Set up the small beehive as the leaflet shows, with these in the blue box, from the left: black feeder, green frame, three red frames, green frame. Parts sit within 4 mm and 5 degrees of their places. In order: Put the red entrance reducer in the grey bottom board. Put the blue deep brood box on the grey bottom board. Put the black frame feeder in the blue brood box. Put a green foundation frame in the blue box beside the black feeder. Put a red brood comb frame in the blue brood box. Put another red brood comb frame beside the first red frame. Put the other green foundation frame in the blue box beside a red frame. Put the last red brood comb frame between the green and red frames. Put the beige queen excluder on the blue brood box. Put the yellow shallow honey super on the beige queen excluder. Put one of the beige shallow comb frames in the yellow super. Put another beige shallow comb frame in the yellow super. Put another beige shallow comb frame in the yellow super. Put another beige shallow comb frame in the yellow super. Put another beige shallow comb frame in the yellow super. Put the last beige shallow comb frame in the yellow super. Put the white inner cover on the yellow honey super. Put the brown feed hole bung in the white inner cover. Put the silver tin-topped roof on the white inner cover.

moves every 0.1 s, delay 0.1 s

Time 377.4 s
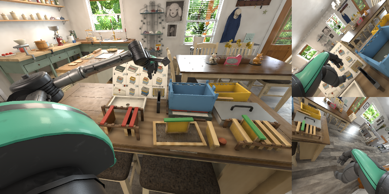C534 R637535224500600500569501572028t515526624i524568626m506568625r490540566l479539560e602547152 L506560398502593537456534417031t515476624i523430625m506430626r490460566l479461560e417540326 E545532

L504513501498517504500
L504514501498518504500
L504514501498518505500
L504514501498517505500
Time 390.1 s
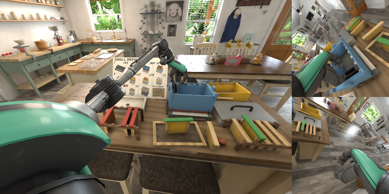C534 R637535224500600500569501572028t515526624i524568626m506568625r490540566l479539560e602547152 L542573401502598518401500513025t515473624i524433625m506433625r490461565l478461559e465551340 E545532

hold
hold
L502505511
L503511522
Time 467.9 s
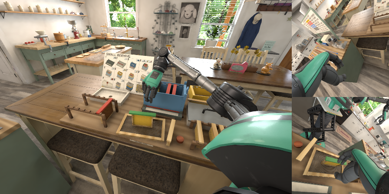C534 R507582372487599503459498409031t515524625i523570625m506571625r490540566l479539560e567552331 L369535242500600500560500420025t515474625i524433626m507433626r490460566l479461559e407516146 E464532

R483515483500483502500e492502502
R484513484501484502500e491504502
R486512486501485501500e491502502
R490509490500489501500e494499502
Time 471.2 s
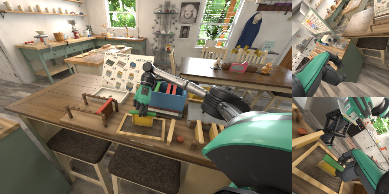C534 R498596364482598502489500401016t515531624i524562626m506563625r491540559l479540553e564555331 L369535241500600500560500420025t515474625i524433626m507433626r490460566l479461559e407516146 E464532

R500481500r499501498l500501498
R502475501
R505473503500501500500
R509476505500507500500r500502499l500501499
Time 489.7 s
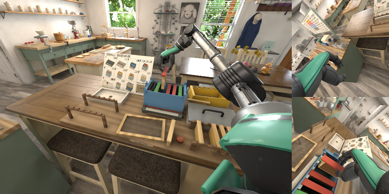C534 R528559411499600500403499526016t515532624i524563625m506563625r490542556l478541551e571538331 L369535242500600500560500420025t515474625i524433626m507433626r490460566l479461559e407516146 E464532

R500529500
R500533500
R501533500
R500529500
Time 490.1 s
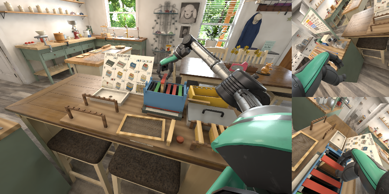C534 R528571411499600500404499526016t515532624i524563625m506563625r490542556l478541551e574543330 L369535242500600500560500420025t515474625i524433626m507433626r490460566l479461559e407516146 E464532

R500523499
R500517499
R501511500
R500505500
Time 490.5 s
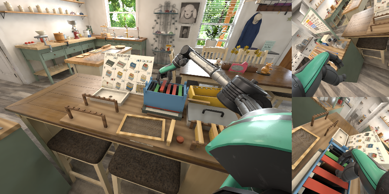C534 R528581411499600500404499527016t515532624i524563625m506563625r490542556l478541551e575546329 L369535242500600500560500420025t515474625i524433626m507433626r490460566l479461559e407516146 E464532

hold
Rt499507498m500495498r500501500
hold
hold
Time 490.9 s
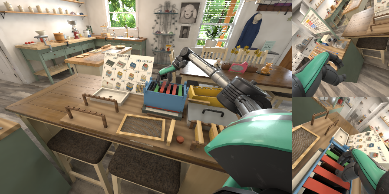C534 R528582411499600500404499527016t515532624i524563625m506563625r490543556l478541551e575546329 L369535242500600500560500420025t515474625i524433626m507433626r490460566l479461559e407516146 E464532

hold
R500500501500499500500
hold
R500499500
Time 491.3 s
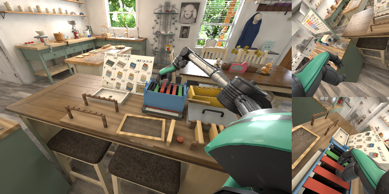C534 R528582412499600500403499526016t514532624i524563625m506563625r490543556l478541551e574546329 L369535242500600500560500420025t515474625i524433626m507433626r490460566l479461559e407516146 E464532

hold
hold
hold
R500500500500501500500e503497499
R500500500500502500500
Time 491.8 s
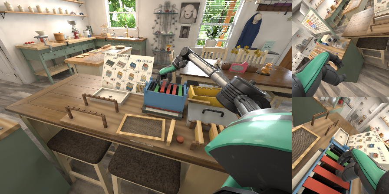C534 R527582412499600500404499526016t514532624i524563625m506563625r490543556l478541551e575546329 L369535242500600500560500420025t515474625i524433626m507433626r490460566l479461559e407516146 E464532

hold
hold
R500500499
hold
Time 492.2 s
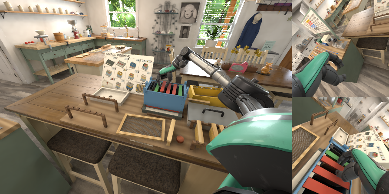C534 R528582411499600500404499527016t514532624i524563625m506563625r490543556l478541551e575545329 L369535242500600500560500420025t515474625i524433626m507433626r490460566l479461559e407516146 E464532

hold
hold
Rt501507499
R499500500
hold
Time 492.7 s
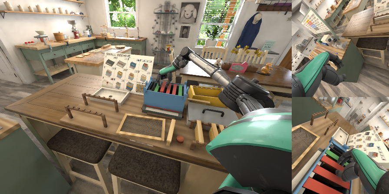C534 R528582411499600500404499527016t514531624i524563625m506563625r490543556l478541551e575545329 L369535242500600500560500420025t515474625i524433626m507433626r490460566l479461559e407516146 E464532

hold
R500499500
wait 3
Rt500504499i500499500m500498499
Rt500500499i500499500m500499500
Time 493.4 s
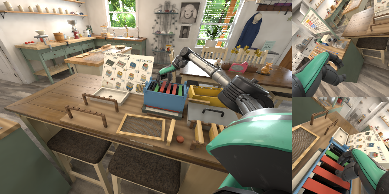C534 R527582412499600500404499527016t515531625i524563625m506563625r490543556l478541551e575545329 L369535242500600500560500420025t515474625i524433626m507433626r490460566l479461559e407516146 E464532

Rt500499500i500501500m500501500
Rt500498500i500502500m500502500
Rt500498500i500503500m500503500
Rt500496500i500503500m500503500r500499502l500499501
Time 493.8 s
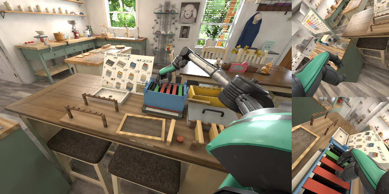C534 R527582412499600500404499527020t514529625i524565625m506565625r490543556l478541551e575545329 L369535242500600500560500420025t515474625i524433626m507433626r490460566l479461559e407516146 E464532

Rt500497500r500498503l500499503
Rr500498507l501498507
Rr500500505
Rt501500500r500499503l500500503
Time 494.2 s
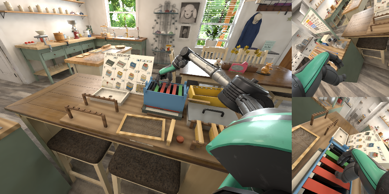C534 R527582412499600500404499527025t514526625i524567625m506567625r490541562l479539557e575545329 L369535242500600500560500420025t515474625i524433626m507433626r490460566l479461559e407516146 E464532

Rr500500502l500500502
R500499500r500500502l500500502
Rr500500502
R500498500r500500502
R500492500r500499501
R500484500r500499501
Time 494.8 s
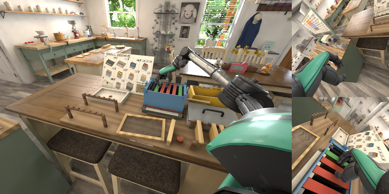C534 R527581412499600500404499527025t515526625i524567625m506567625r490541565l479539559e575545329 L369535242500600500560500420025t515474625i524433626m507433626r490460566l479461559e407516146 E464532

R500480499
R500482499
R501488500
R500494500
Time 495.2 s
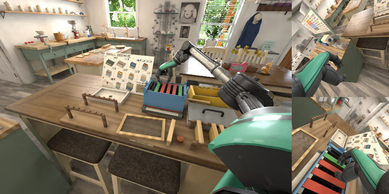C534 R528573411499600500404499527025t515526625i524567625m506567625r490540566l479539559e574543330 L369535242500600500560500420025t515474625i524433626m507433626r490460566l479461559e407516146 E464532

hold
hold
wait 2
Rt500499500i500502501
Rt500491502i499512503m499493496
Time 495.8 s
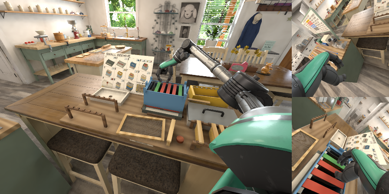C534 R528573411499600500404499527025t515526625i524567625m506567625r490540566l479539559e574543330 L369535242500600500560500420025t515474625i524433626m507433626r490460566l479461559e407516146 E464532

Rt500478502i497525502m499481478
Rt500467499i496531499m499479462
Rt500470497i493527496m499487459
Rm500494474
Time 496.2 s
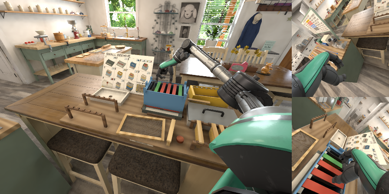C534 R528573411499600500404499527060t515496625i520599626m505545589r490540566l479539559e574543330 L369535242500600500560500420025t515474625i524433626m507433626r490460566l479461559e407516146 E464532

Ri495507498m501499488
Rm501499494
hold
R500494500t500509501i500496501
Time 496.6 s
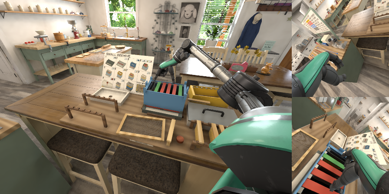C534 R528573411499600500404499527071t515488623i515604624m506544575r490540566l479539559e574543330 L369535242500600500560500420025t515474625i524433626m507433626r490460566l479461559e407516146 E464532

R500484500t500515501i500491501
R500479500t500515499i500488501
R500481500t500511494
R500487500t500511487
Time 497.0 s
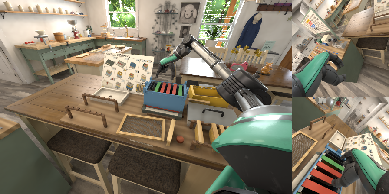C534 R528565411499600500404499527047t515505623i515590627m506544575r490540566l479539559e573540331 L369535242500600500560500420025t515474625i524433626m507433626r490460566l479461559e407516146 E464532

R500494500t501511484i500495491
Rt501510488i500491486
Rt501511493i501489482
Rt501510498i501491489
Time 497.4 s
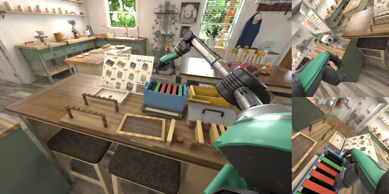C534 R528564411499600500404499527029t516518607i516580613m506544575r490540566l479539559e572539331 L369535242500600500560500420025t515474625i524433626m507433626r490460566l479461559e407516146 E464532

Rt500506499i501490495
Rt500502500i501491499
Rt500499500i501494500 B499499499
Ri500497500 B496495492
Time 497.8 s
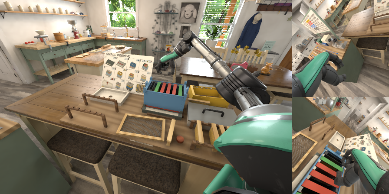C534 R528564411499600500404499527018t517524607i517569608m506544575r490540566l479539559e572539331 L370535242500600500560500420025t515474625i524433626m507433626r490460566l479461559e407516146 E464532

Rt501500500 B489489481
Rt500499499i500499499 B481482469
Rt500503499i501495498m500500498r500500499l500500499 B475476459
Rt500502500i500499500m500500499r499500500l500500501 B471473452
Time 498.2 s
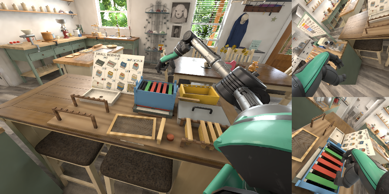C534 R528564411500600500404500527017t517523606i517568607m506544574r490540566l479539559e573539331 L370535241501600500560499420025t515474625i524433626m507433626r490460566l479461559e408516146 E464532

Rt500503500i500498500l501500500 B469472449
Ri500502501m500500501r500500501l500500501 B470472451
B473475456
R497499499500500500500 B478480464
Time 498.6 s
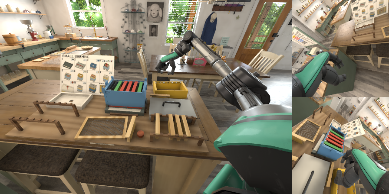C534 R528564411499600500404499527014t517526606i518567608m506544574r490540566l478539560e571539331 L369535242500600500560500420025t515474625i524433626m507433626r490460566l479461559e406516146 E464532

Rt500499500 B485486475
B493492487
hold
hold
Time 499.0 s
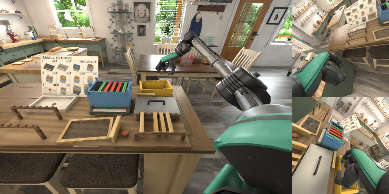C534 R528564411498600500404498527015t517526606i518568608m506544574r490540566l478539560e571540331 L369535242500600500560500420025t515474625i524433626m507433626r490460566l479461559e406516147 E464532

hold
hold
hold
hold
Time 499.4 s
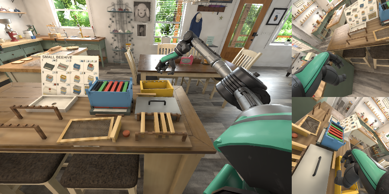C534 R528564411499600500404499527015t517526606i518568608m506544574r490540566l478539560e572540331 L369535242500600500560500420025t515474625i524433626m507433626r490460566l479461559e407516146 E464532

hold
hold
hold
R491498493500503500500
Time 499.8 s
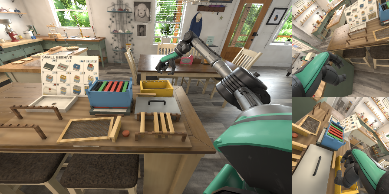C534 R528564411499600500404499527015t517526606i518568608m506544574r490540566l478539560e573540331 L370535242500600500560500420025t515474625i524433626m507433626r490460566l479461559e407516146 E464532

R480497485501507501500
R470495477501511501500
R462494471501513502500
R457494469501513502500
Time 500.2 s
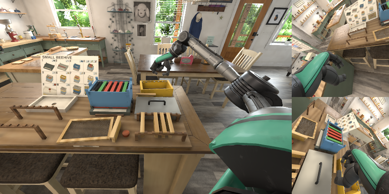C534 R516562402498600502409498542015t517526606i518568608m506544574r490540566l478539560e580542326 L369535242500600500560500420025t515474625i524433626m507433626r490460566l479461559e407516146 E464532

R457495469501514502500
R457495469501514502500
R458495469501514502500
R458495469500514502500e492498505
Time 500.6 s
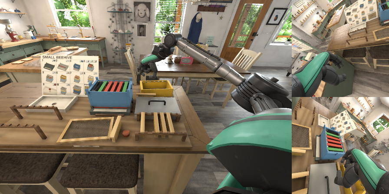C534 R498560389497600504420495560015t517526606i518568608m506544574r490540566l478539560e582542326 L369535242500600500560500420025t515474625i524433626m507433626r490460566l479461559e407516146 E464532

R458495470500514502500
R457499470501514502500
R458507470501514501500
R461517472501513501500
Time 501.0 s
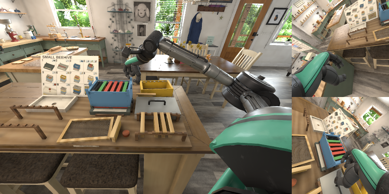C534 R480560376496600506435493576015t517526606i518568608m506544574r490540566l478539560e574543330 L370535241500600500560500420025t515474625i524433626m507433626r490460566l479461559e407516146 E464532

R464525474501512501500
R467532476501511501500
R468534477501511500500
R469535477502511500500e469514505
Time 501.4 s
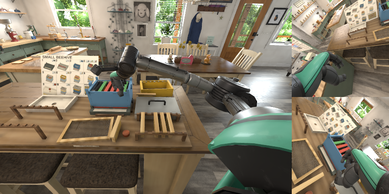C534 R465573365497600509449491586015t517526606i518568608m506544574r490540566l478539560e562549333 L369535241500600500560500420025t515474625i524433626m507433626r490460566l479461559e407516146 E464532

R469536477502511500500e467513504
R468535477501510501500
R468535477501510501500
R469535477502510500500
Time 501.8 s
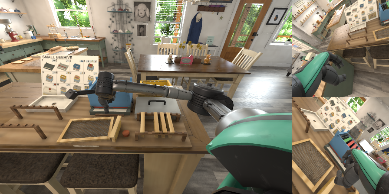C534 R451588355497599511464489593015t517526606i518568608m506544574r490540566l478539560e547556333 L370535241500600500560500420025t515474625i524433626m507433626r490460566l479461559e407516146 E464532

R469535477502511500500
R469535477501511501500
R469534477501510501500e458516486
R471533478502509500500e460513484
